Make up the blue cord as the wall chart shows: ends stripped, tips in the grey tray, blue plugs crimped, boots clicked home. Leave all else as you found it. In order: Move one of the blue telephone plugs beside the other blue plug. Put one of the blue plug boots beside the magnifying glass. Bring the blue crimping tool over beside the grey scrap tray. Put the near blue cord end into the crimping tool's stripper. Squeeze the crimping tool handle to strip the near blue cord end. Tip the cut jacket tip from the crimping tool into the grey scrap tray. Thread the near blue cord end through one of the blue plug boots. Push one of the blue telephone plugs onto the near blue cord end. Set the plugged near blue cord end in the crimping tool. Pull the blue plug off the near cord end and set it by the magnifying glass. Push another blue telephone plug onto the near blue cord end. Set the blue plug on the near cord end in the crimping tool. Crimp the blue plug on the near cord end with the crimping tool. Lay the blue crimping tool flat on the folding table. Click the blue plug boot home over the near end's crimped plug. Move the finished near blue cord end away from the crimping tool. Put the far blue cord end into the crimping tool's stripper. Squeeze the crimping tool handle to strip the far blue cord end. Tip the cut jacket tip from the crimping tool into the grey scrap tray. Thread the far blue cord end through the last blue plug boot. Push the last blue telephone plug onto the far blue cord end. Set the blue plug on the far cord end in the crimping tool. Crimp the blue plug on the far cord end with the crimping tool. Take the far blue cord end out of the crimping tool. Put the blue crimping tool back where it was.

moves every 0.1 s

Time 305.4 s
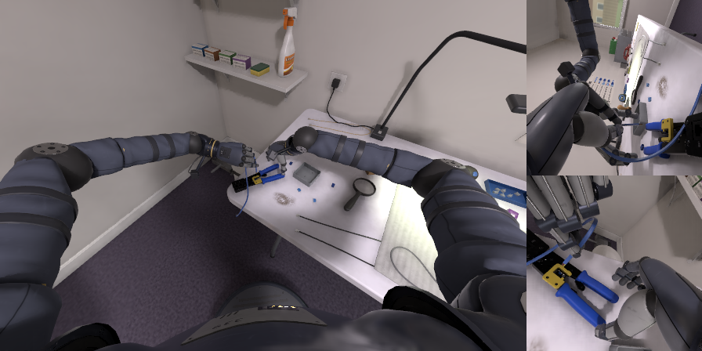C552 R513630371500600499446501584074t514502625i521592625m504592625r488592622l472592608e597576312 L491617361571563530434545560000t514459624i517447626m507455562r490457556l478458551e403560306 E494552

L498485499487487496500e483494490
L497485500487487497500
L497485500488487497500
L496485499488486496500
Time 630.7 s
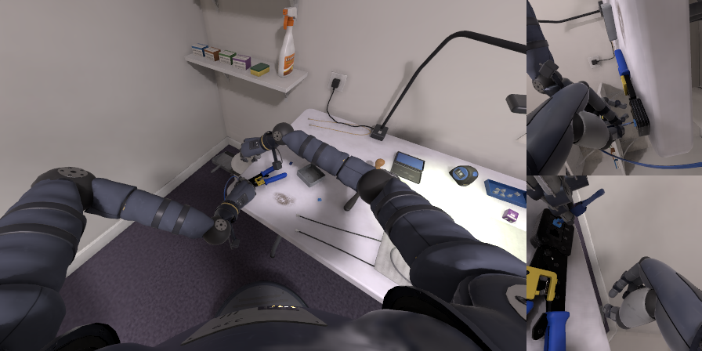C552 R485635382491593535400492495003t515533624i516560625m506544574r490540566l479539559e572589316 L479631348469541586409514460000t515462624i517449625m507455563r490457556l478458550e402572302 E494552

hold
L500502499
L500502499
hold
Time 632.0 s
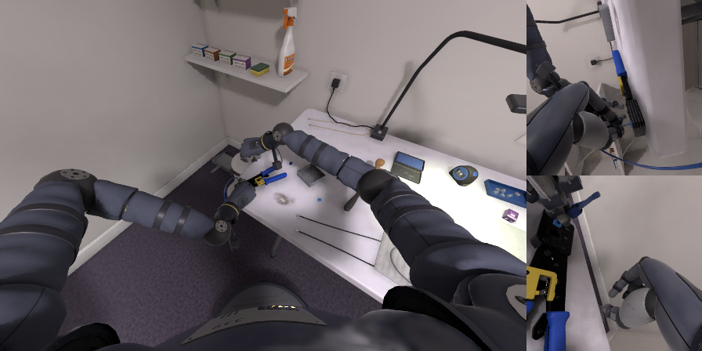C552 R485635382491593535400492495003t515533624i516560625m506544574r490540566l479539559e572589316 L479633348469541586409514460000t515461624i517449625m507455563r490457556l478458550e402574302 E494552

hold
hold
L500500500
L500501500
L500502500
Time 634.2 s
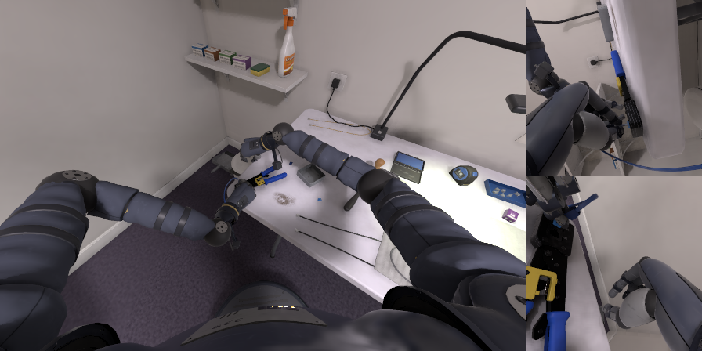C552 R485635382491593535400492495003t515533624i516560625m506544574r490540566l479539559e572589316 L479634348469541586409514460000t514461624i517449625m507455563r490457556l478458550e403574302 E494552

R502491499497507501500
R506484499495513501500e511491502
R510482497494515501500
R514485496494516502500
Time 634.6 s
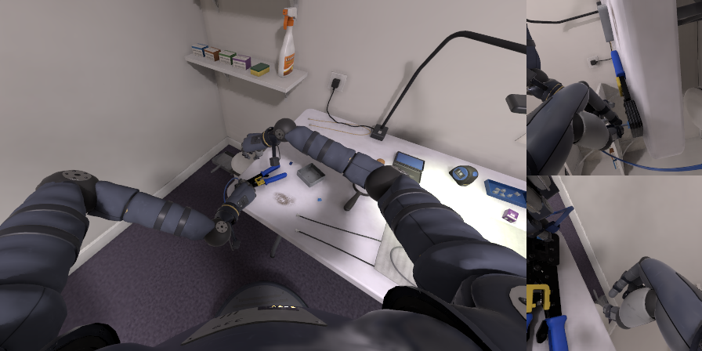C552 R489628381495595530402490514003t515533624i516560625m506544574r490540566l479539559e576587317 L479634348469541586409514460000t514461624i517449625m507455563r490457556l478458550e403574302 E494552

R517489495494516502500
R519492494493516501500
R520494494493516501500
R520496494494516501500
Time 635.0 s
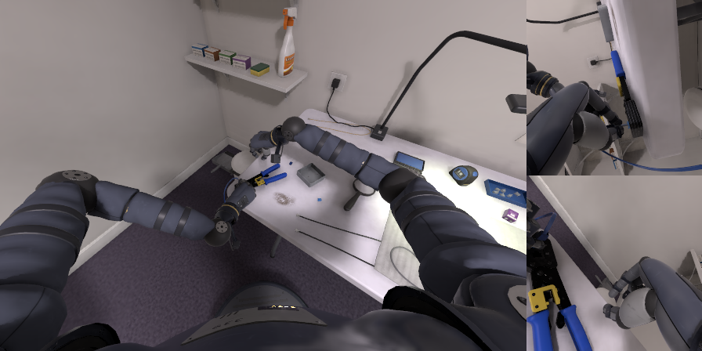C552 R497625378499598521408491539003t515533624i516560625m506544574r490540566l479539559e583586314 L479634348469541586409514460000t514461624i517449625m507455563r490457556l478458550e403574302 E494552

R520498494494515501500
R520498494493515502500
R520499494493516502500
R520500493494516501500 Lt504489496
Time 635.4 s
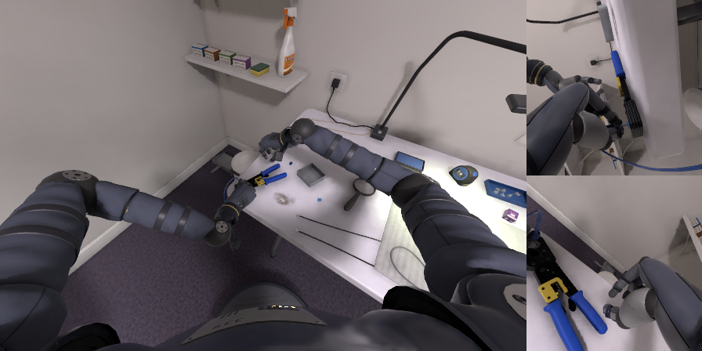C552 R506624375500599512420493560003t515533624i516560625m506544574r490540566l479539559e590587311 L479634348469541586409514460000t514461624i517449625m507455563r490457556l478458550e403574302 E494552

R520500494494516501500
R521501494493516501500
R521502494493516501500
R519501494494514501500
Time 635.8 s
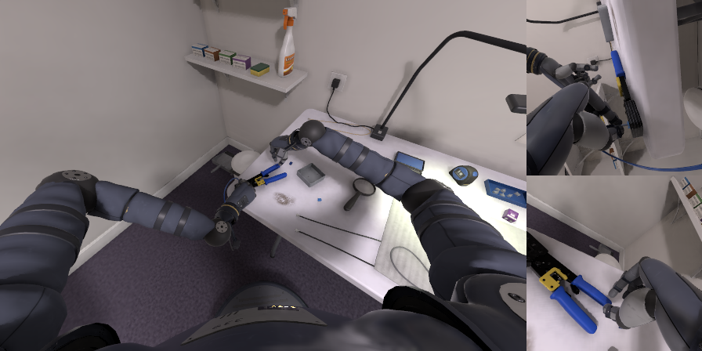C552 R515625372500600502437498578003t515533624i516560625m506544574r490540566l479539559e595588307 L479634348469541586409514460000t515461624i517449625m507455563r490457556l478458550e403574302 E494552

R512501496496509500500
hold
R499500501500500500500
hold
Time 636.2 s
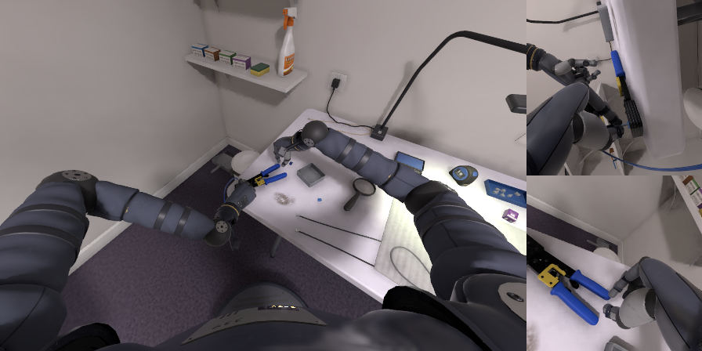C552 R517625371500600500442500581003t515533624i516560625m506544574r490540566l479539559e597588306 L479634348469541586409514460000t515461624i517449625m507455563r490457556l478458550e403574302 E494552

R500500500
hold
Rt500495501i499507502m500500504r500500501
Rt500482503i500522503m499504522r500498512l501498505
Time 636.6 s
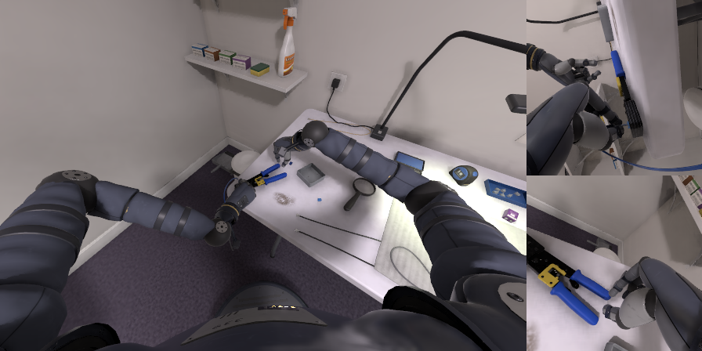C552 R517625371500600500441500581008t515530625i515565627m506544578r490540567l479539560e597588306 L479634348469541586409514460000t515461624i517449625m507455563r490457556l478458550e403574302 E494552

Rt500467501i502530501m498527542r498507537l501500526
Rt500463498i502532498m497551543r497540552l497524546
Rt501473496i505524497m499550525r497566538l492560537
Ri504514497m500534507r498555514l492561513
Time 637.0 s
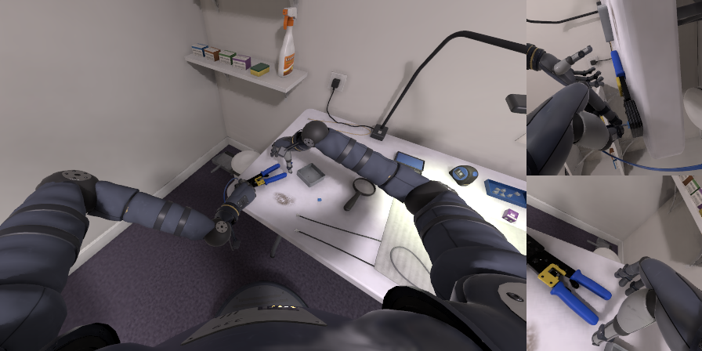C552 R517625371500600500441500581092t515491624i519602625m504595626r487590624l473580610e597588306 L479634348469541586409514460000t515461624i517449625m507455563r490457556l478458550e403574302 E494552

Rm501516500r501524500l497534496
Rr501509499l500511495
Rt500499500m500503499
R500502500t499507501i500496501m500497499r500496499l500499501
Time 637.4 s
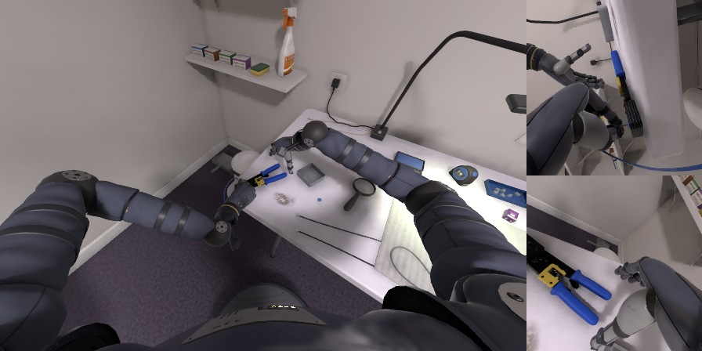C552 R517625371500600500441500581096t515488623i521605624m504606625r488606622l472601603e597588306 L479634348469541586409514460000t515461624i517449625m507455563r490457556l478458550e403574302 E494552

R499512501m500496499r500496500
R499522502t500506501i500494501m500495500r500496500e498505498
R499525501t500504502i500497501m500499501r500497500
R500523500t500515503i500491502m500496501
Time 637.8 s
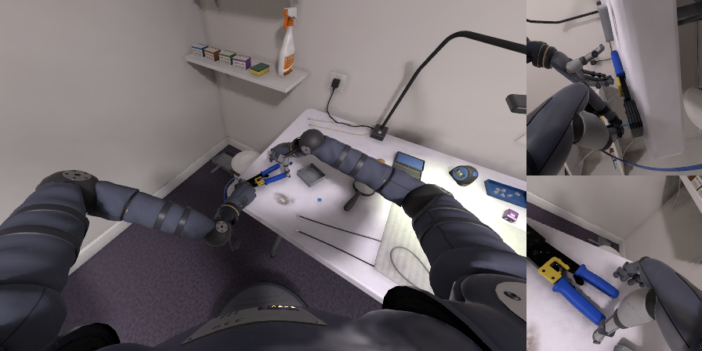C552 R517634372500600500441500581088t515497625i521599626m504601625r488600622l472599605e596590305 L479634348469541586409514460000t515461624i517449625m507455563r490457556l478458550e403574302 E494552

R500519500t500501501i500499500m500498500
R500513500t500511501i500493501m500494500
R500507500t501525500i500487501m500491500
Rt500492498i500503499m500501500l500502499
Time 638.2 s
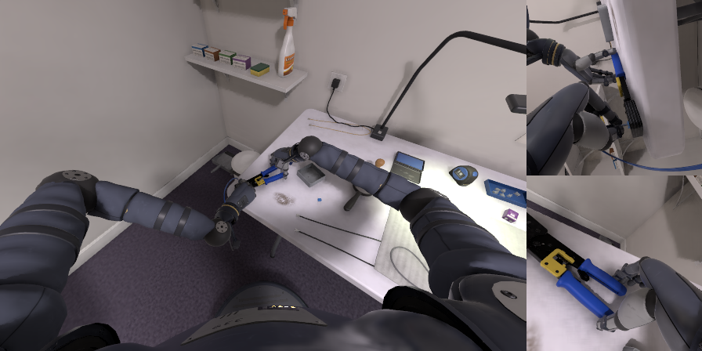C552 R517639372500600500441500581066t515511627i521591627m504594626r488599622l472599605e595592304 L479634348469541586409514460000t515461624i517449625m507455563r490457556l478458550e403574302 E494552

R500500500t500488499i500504499m500501500r500494500l500496502
Rt500489499m500501500
Rt500493498i500504499m500502500r500502500l501500500
Rt500496498i500499499m500496500r500496500l500501500 Lt505489497i501508497
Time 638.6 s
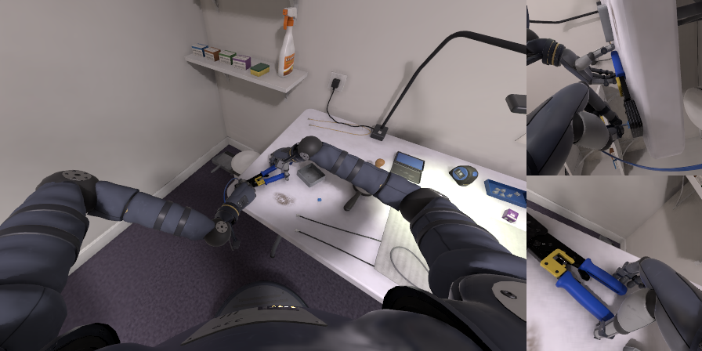C552 R517639372500600500441500581082t515499626i521596626m504596626r488596622l472597606e595592304 L479634348469541586409514460000t515461624i517449625m507455563r490457556l478458550e403574302 E494552

Rt500505498i500493499l500499501
Ri500496500r500496500l500493503
Rt500503500m500496500r500497500l500496502
Rt500502500i500497500m500499499r500495500l500495502
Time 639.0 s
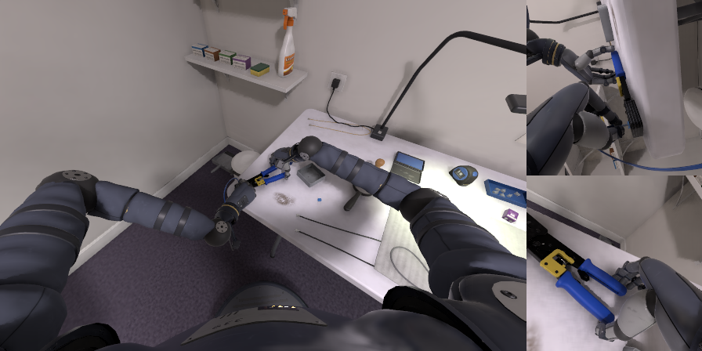C552 R517639372500600500441500581073t515503624i521592626m504591626r488589622l472592608e595592304 L479634348469541586409514460000t515462624i517450625m507455563r490457556l478458550e403574302 E494552

Rt501514500i500490500m500496499r500494500
Rt501527498i500484499m500493499l500495501
Rt502529497i500484500m500492500
Rt500490500i500504500m500501501r500504500l500502499
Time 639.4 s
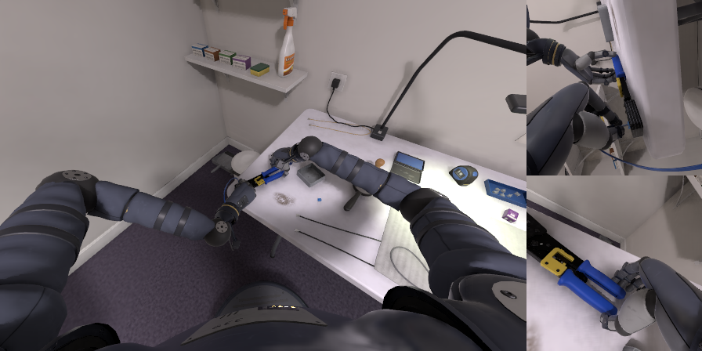C552 R517639372500600500441500581048t514520624i521584626m504584625r488585622l472587610e595592304 L479634348469541586409514460000t515462624i517450625m507455563r490457556l478458550e403574302 E494552

Rt501482500i500506500l500504499
Rt501481499i500506499m500505500
Rt500490499
Rt500499500i500499500
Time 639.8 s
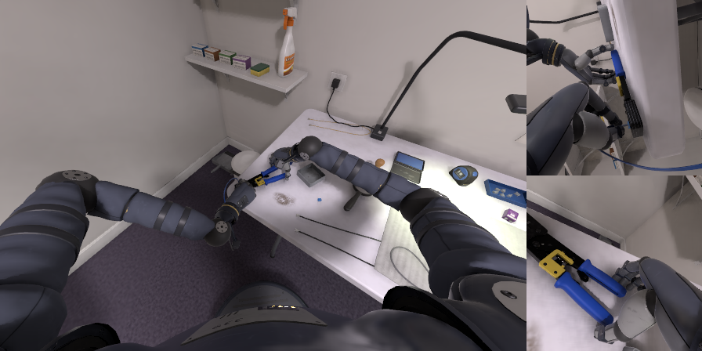C552 R517639372500600500441500581075t515499624i521590625m504590625r488589622l472590609e595592304 L479634348469541586409514460000t515462624i517450625m507455563r490457556l478458550e403574302 E494552

Rt500504500m500499500
Rt500506500
Rt500505500m500495500r500495500l500493501
R500500501t500507500m500495500
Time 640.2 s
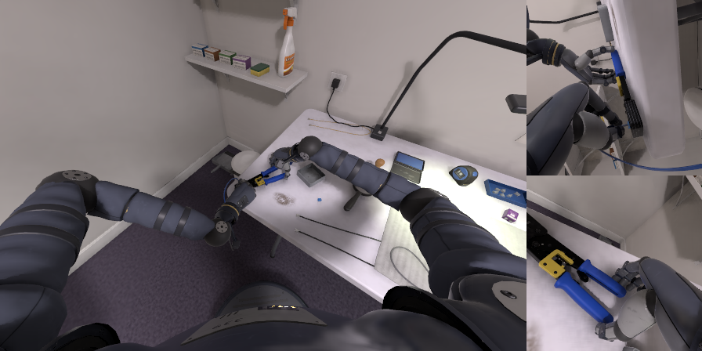C552 R517639372500600500441500581068t516505624i521589625m504587625r488586622l472586609e596592304 L479634348469541586409514460000t515462624i517450625m507455563r490457556l478458550e403574302 E494552

R499500501m499500500r500495500l500495500
R499500501i500497500m500501500l500500499
R499500502t500508500i500495500m500499500l500501500
Rt500509500i500494500m500497500
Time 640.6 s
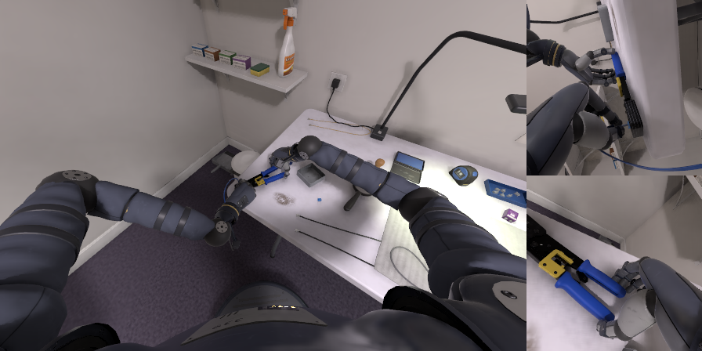C552 R517639372500600500441500581062t515510624i521586625m504587625r488583622l472584609e595592304 L479634348469541586409514460000t515462624i517450625m507455563r490457556l478458550e403574302 E494552

hold
Rt501510500i500493500m500495500r500497500l501497500
Ri500492500r500496500l500496500
Rm500495500r500496500
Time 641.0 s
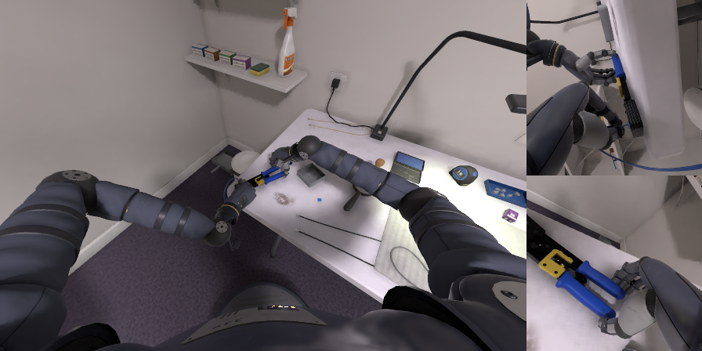C552 R517639372500600500441500581054t514514624i521583625m504583626r488580622l472581609e595592304 L479634348469541586409514460000t515462624i517450625m507455563r490457556l478458550e403574302 E494552

Rt502509499i499493499m500496499r500497500l500497500
Rt502509499i499493499m500496499r500497500
Rt502510499r500497500l500498500
Ri500493500m500496500l500498500
hold
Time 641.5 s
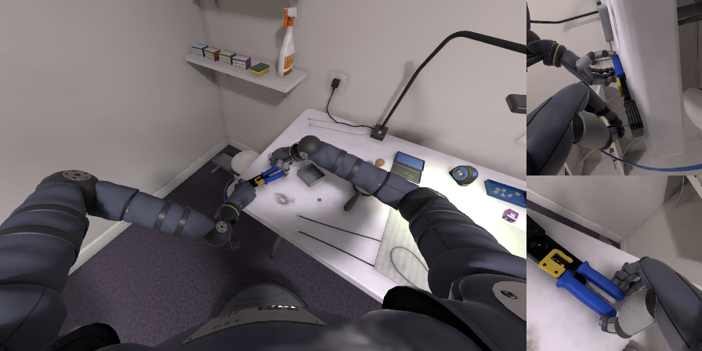C552 R517639372500600500441500581048t514516624i521580625m504580625r488576622l472578609e595592304 L479634348469541586409514460000t515462624i517450625m507455563r490457556l478458550e403574302 E494552

R499499501t503509499i500493500r500498500l500498500
R498500501
R498500501
hold
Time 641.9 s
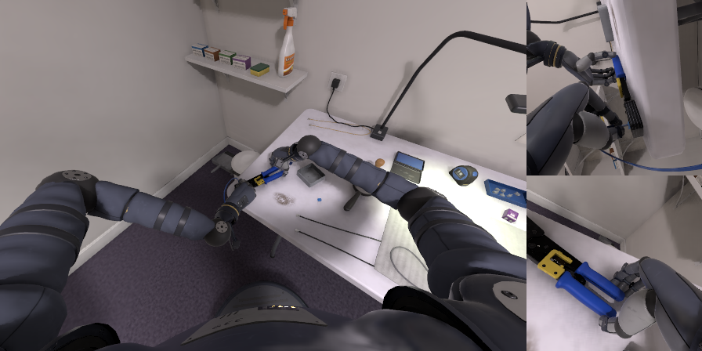C552 R516639373500600500441500581048t514516624i521579626m504579625r488574622l472576609e594592305 L479634348469541586409514460000t515462624i517450625m507455563r490457556l478458550e403574302 E494552

hold
R499500501t503511499
R498500501t504517497i499491499m500496499
R498500501t504523495i499487498m500494499 Lt503488496i501506498
R499500501t505523495
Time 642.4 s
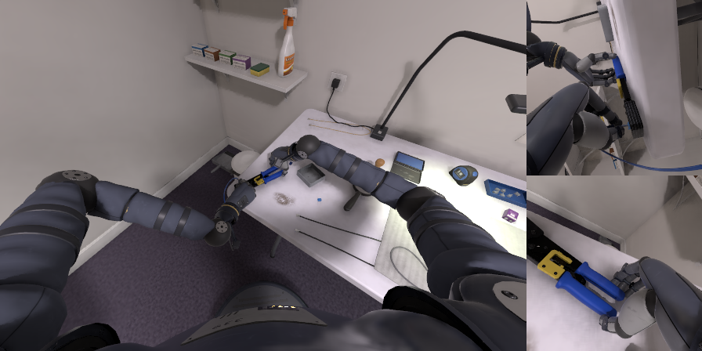C552 R516639373500600500441500581047t514517624i521579625m504579625r488574622l472576609e594592305 L479634348468541586409514460000t515462624i517450625m507455563r490457556l478458550e403574302 E494552

Rt505524495i500486498m500492499r500499500l500498500
hold
hold
hold
Rt506534490i499480496m500490497
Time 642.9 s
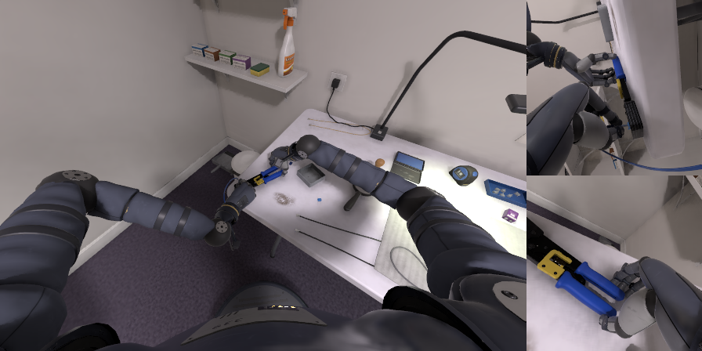C552 R516639373500600500441500581045t515518624i521579625m504579625r488573622l472574609e594592305 L478634348468541586409514460000t514462624i517450625m507455563r490457556l478458550e403574302 E494552

Rt506540487i499476495m500488497
R499500501t507541486i499475495m500487497r500498500
Ri499475494m500486497
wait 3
Rt507541485m500490500
Rm500490501
hold
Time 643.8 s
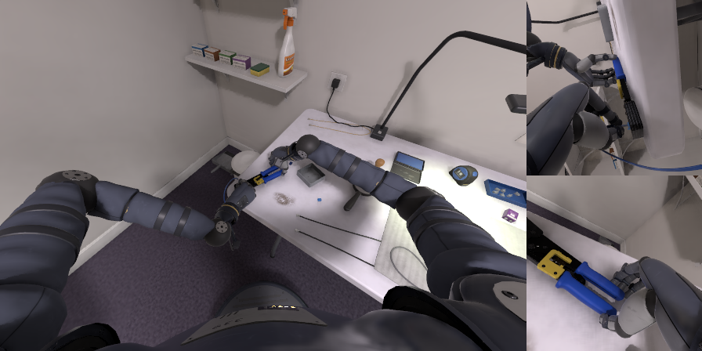C552 R516639374500600500441500581045t515519624i522579625m504579628r488572622l472574609e594592305 L478634348468541586409514460000t514462624i517450625m507455563r490457556l478458550e403574302 E494552

Rm500489499
hold
Rt507540486m500489499
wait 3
L500500500
L500499500
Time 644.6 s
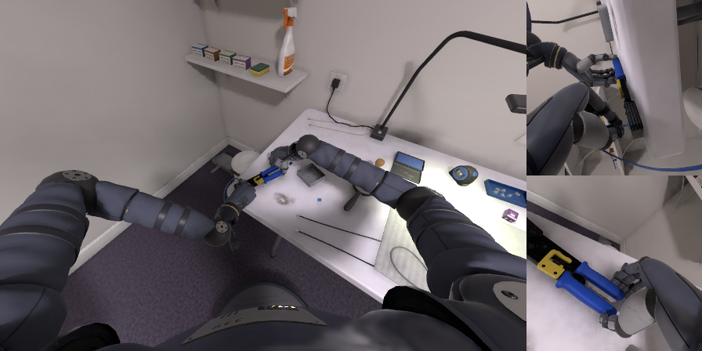C552 R516639374500600500441500581045t515519624i522579625m503579629r488572622l472574609e594592305 L478634348468541586409514460000t514462624i517450625m507455563r490457556l478458550e403574302 E494552

hold
L499499500
hold
hold
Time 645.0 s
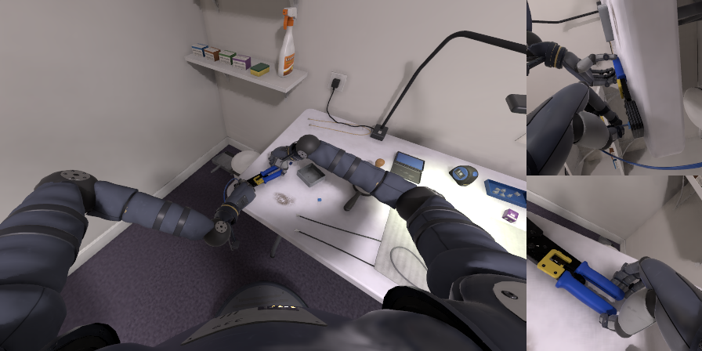C552 R516639374500600500441500581045t515519624i522579625m503579629r488572622l472574609e594592305 L478633348469541586409514460000t515462624i517450625m507455563r490457556l478458550e402574302 E494552

hold
L500499500
L500498500
hold
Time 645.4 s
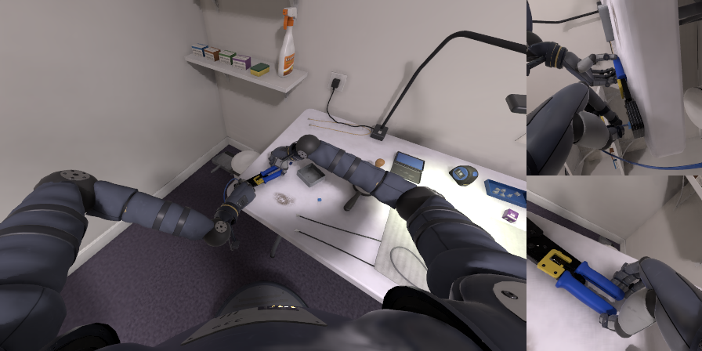C552 R516639374500600500441500581037t516524624i521577625m503577629r488572622l472574609e594592305 L478633348469541586409514460000t515462624i517450625m507455563r490457556l478458550e402574302 E494552

hold
R500499500
hold
hold
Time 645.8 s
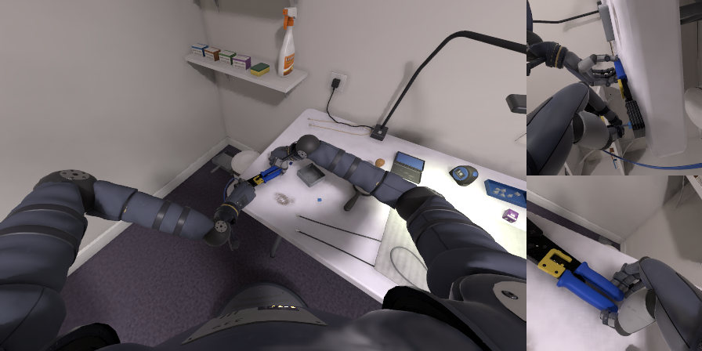C552 R516639373500600500441500581038t516524624i521577625m503577629r488571622l472574609e594592305 L478633348469541586409514460000t515462624i517450625m507455563r490457556l478458550e402574302 E494552

R501499499t503519495i499488498m500495499
R502499497t500501500i500499500m500499500
R502500497t500499500i500501500m500502500r500502500l500502500
R502500497t500498500i500502500m500503500r500503500l500503500
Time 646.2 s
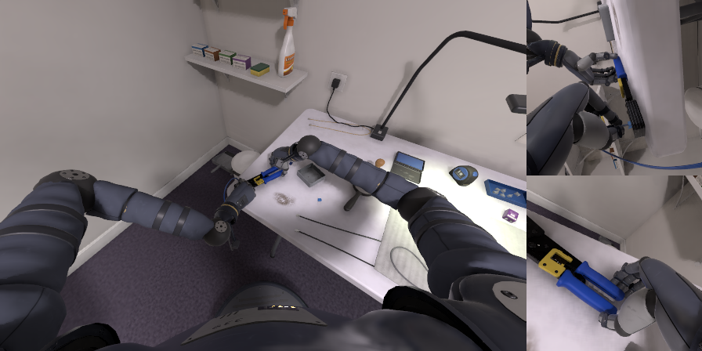C552 R516639373500600500441500581046t517519624i521581625m503580629r488573622l472575609e595592304 L478633348469541586409514460000t515462624i517450625m507455563r490457556l478458550e402574302 E494552

R502500497t500499499i500502500m500503499r500505500l500505500
Rt499495500i500505500m500507498r500508500l500508500
R501500499t498486499i500514499m501511496r500515500l500514499
Rt497477499i500520499m501515496r500524499l500518496
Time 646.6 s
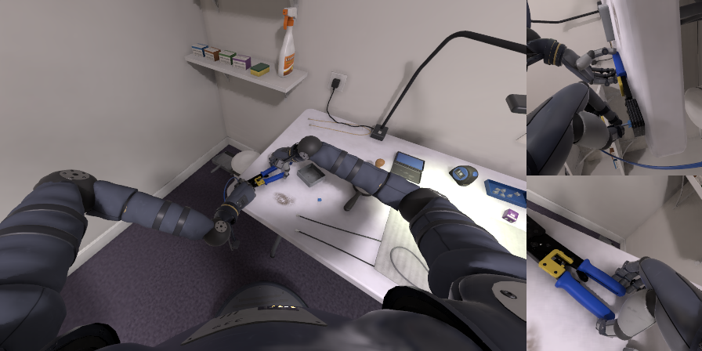C552 R517639372500600500441500581071t516507624i521594625m504592626r488587622l472589609e595592304 L478633348469541586409514460000t515462624i517449625m507455563r490457556l478458550e402574302 E494552

Rt498477498i500520497m501517496r500521498
Rt499490500i500506500m500508499r500509499
Rt500501501i499495502m500500501r500500501l500502499
Ri500492501m500495501r500497501 L501501500
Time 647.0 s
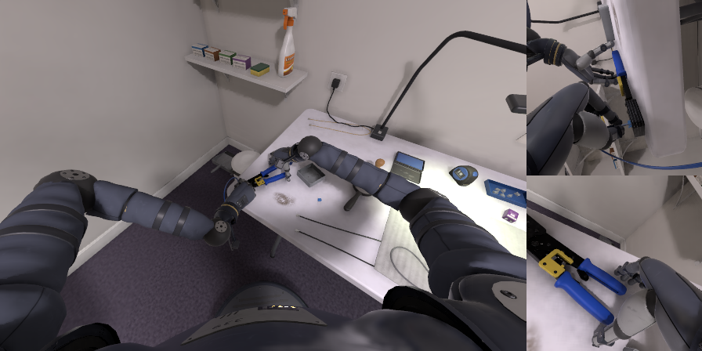C552 R517639372500600500441500581094t514493624i521603625m504601625r488600622l472598606e595592304 L478633348469541586409514460000t515462624i517449625m507455563r490457556l478458550e402574302 E494552

Rt501504501i500494501 L501502500
hold
L500501499
L501501499
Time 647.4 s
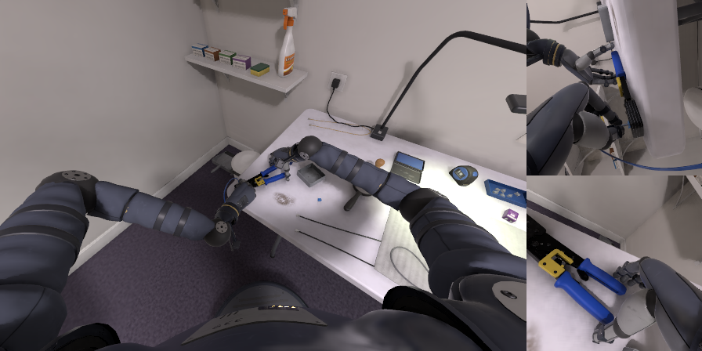C552 R517639372500600500441500581088t515495625i521598626m504599625r488599622l472598606e595592304 L479634348469541586409514460000t515462624i517449625m507455563r490457556l478458550e403574302 E494552

hold
L500501500
hold
Rt500503500i500497500m500495501r500496500l500496502
Ri500496500m500494501
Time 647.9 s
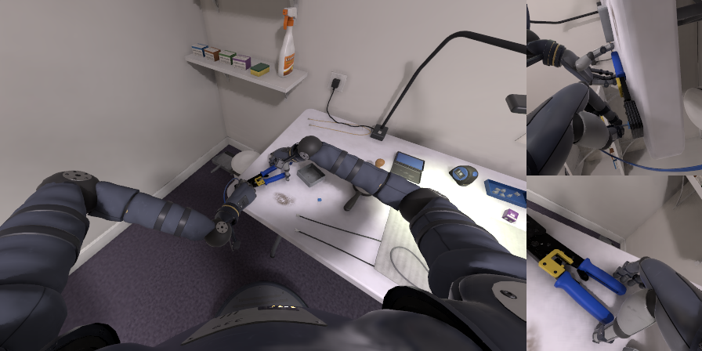C552 R517639372500600500441500581085t515496625i521597626m504597625r488598622l472597606e595592304 L479634348469541586409514460000t515462624i517449625m507455563r490457556l478458550e403575302 E494552

R499500501t500503499i500496499m500495500r500495500l500495502
Rt500503500i500496500m500496500r500495500l501496502
R499500501t500504500i500495500m500495500r500495500l501496501
Rt500505500i500494500m500495500r500495500l500496501
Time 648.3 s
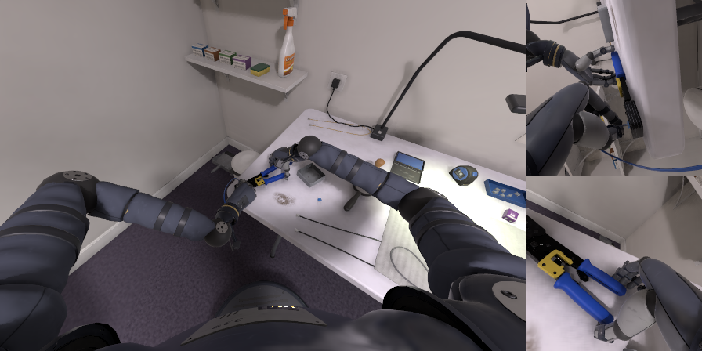C552 R516639372500600500441500581074t515501625i521591625m504590626r488591622l473589609e595592304 L479634348469541586409514460000t515461624i517449625m507455563r490457556l478458550e403575302 E494552

Rm500495500r500495500l500497500
Rt500504500i500495500m500495500r500495500l499500499
Rt500504500i500494500m500495500r500495500
Rt499500500i500499500m500500499r500495500l499502498
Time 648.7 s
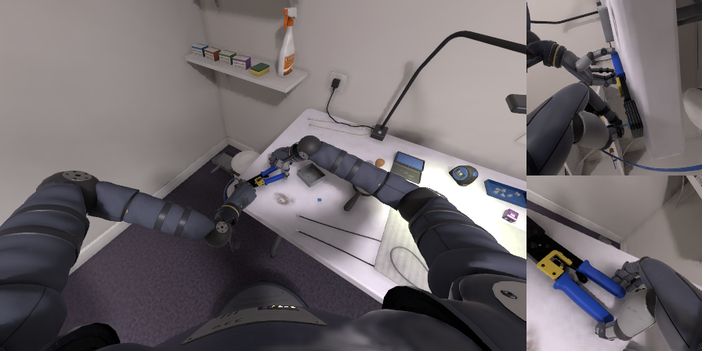C552 R516639372500600500441500581065t515505624i521585625m504585626r488585622l473583611e595592304 L479634348469541586409514460000t515461624i517449625m507455563r490457556l478458550e403575302 E494552

Rt500504500i500499500m500500499l499500498
Rt500509500i500497500m500499500
Rt500511500i500495500
R499500501t501510500i500493500m500496500r500498500l500499500
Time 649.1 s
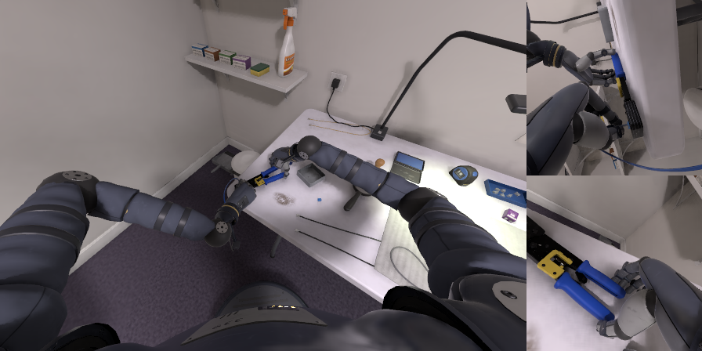C552 R516639372500600500441500581060t515509625i521584625m504585625r488581622l472583609e595592304 L479634348469541586409514460000t515461624i517449625m507455563r490457556l478458550e403575302 E494552

R499499502t501509500i500492500m500494500r500496500l500497500
R498499502i500492499m500494499r500496500l500496500
Rt501509499r500496500l500496500
Rt502509499i499494500m500496500r500497500l500497500
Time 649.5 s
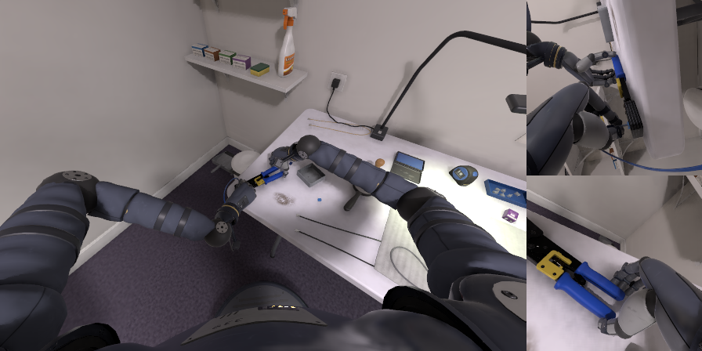C552 R516639373500600500441500581052t514513625i521580625m504580625r488577622l472579609e594592305 L479634348469541586409514460000t514461624i517449625m507455563r490457556l478458550e403575302 E494552

Rt503510499i499494500m500496500r500497500l500497500
Ri500493500m500495500r500497500l500497500
Rt503510499i500492499r500497500
hold
hold
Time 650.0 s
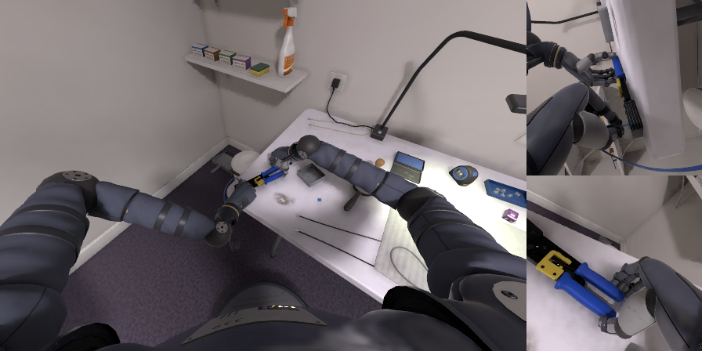C552 R516639373500600500441500581048t515514624i521578625m504578625r488572622l472575609e594592305 L479634348468541586409514460000t515461624i517449625m507455563r490457556l478458550e403575302 E494552

R499500501
hold
R499499501
R499499501
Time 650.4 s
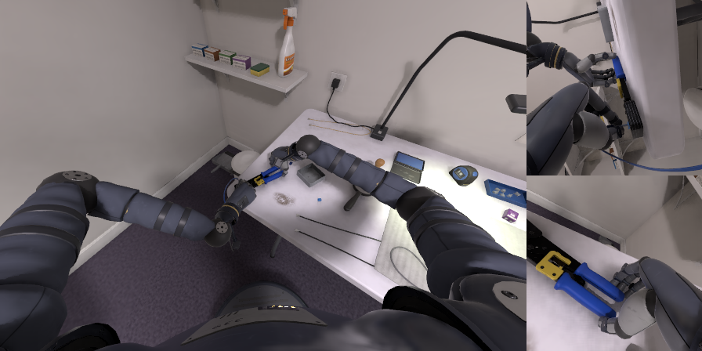C552 R516639373500600500441500581048t515514624i521577625m504577625r488572622l472575609e594592305 L479634348468541586409514460000t515461624i517449625m507455563r490457556l478458550e403575302 E494552

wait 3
Rt503517498i499491499m500495499r500499500l500499500
R499500501t504524496i499487498m500493498
hold
R499499501t504524495i500486498m500491498r500499500l500498500
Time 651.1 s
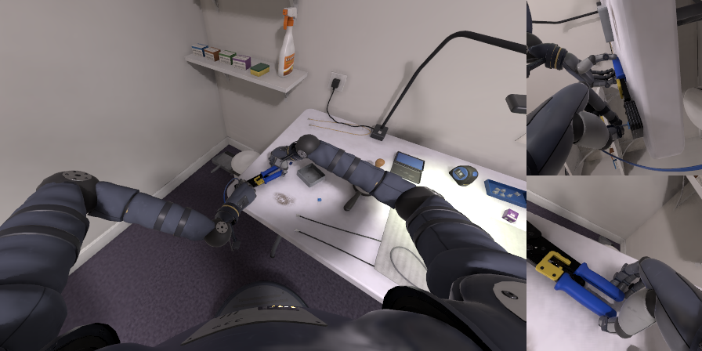C552 R515639374500600500441500581046t514515624i521577625m504577625r488571622l472574609e593592305 L479634348468541586409514460000t515461624i517449625m507455563r490457556l478458550e403575302 E494552

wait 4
Rt506534490i499480495m500488497
Rt506540487i499476494m500486496
Rt507541486i499475494m500485496r500499500l500499500
hold
hold
hold
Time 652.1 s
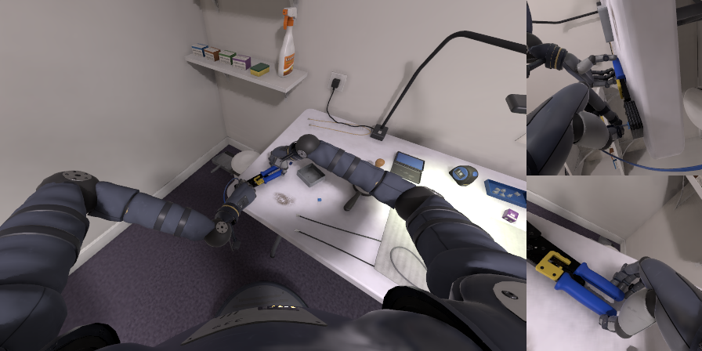C552 R515639374500600500441500581044t515517624i521577625m504577625r488570622l472571609e593592305 L479634348468541586409514460000t515462624i517449625m507455563r490457556l478458550e403575302 E494552

hold
Rr500499500
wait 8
R499500500501500500500
R499501500502500501500
R500501500502501502500
R500502499502501502500
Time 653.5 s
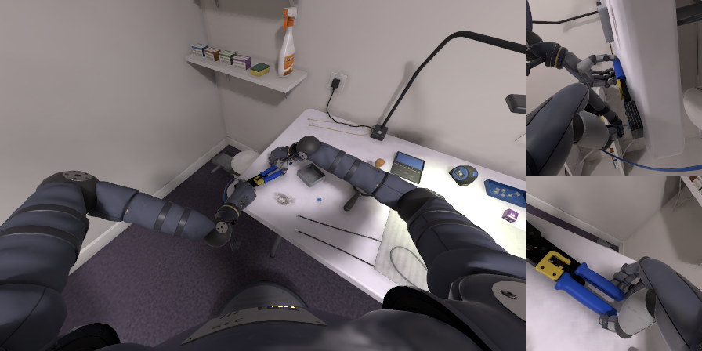C552 R515639374498600502441497581044t515518624i521577626m504577625r488570622l472571609e594593305 L479634348468541586409514460000t515462624i517449625m507455563r490457556l478458550e403575302 E494552

R500503499503501502500
R500503500503500502500
hold
hold
